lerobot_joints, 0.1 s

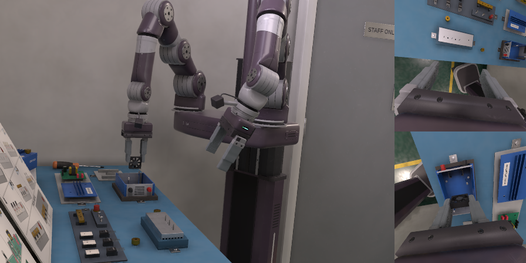R joints -13 44 -12 139 -3 9 130, 355 -122 124, 0 -1 -100, 91 -41 0, 39. L joints 32 27 10 112 41 41 88, 419 301 216, 21 -38 -90, -47 -85 25, 94. Torso joints 808. Base. Camera 1264 1046 431, -71 -69 -14, -70 71 7
{"right_j1.pos": -12.9, "right_j2.pos": 44.5, "right_j3.pos": -12.3, "right_j4.pos": 138.8, "right_j5.pos": -3.1, "right_j6.pos": 9.1, "right_j7.pos": 130.3, "right_grip.pos": 42, "left_j1.pos": 32.2, "left_j2.pos": 26.8, "left_j3.pos": 9.7, "left_j4.pos": 111.6, "left_j5.pos": 41.4, "left_j6.pos": 41.0, "left_j7.pos": 87.9, "left_grip.pos": 100, "t1.pos": 807.6, "forward.pos": 0.0, "left.pos": 0.0, "turn_left.pos": 0.0}

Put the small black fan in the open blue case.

{"right_j1.pos": -18.6, "right_j2.pos": 50.8, "right_j3.pos": -12.0, "right_j4.pos": 133.1, "right_j5.pos": 0.2, "right_j6.pos": 7.9, "right_j7.pos": 132.7, "right_grip.pos": 31, "left_j1.pos": 32.1, "left_j2.pos": 27.0, "left_j3.pos": 9.7, "left_j4.pos": 111.5, "left_j5.pos": 41.5, "left_j6.pos": 41.0, "left_j7.pos": 87.8, "left_grip.pos": 100, "t1.pos": 808.3, "forward.pos": 0.0, "left.pos": -0.2, "turn_left.pos": 0.0}
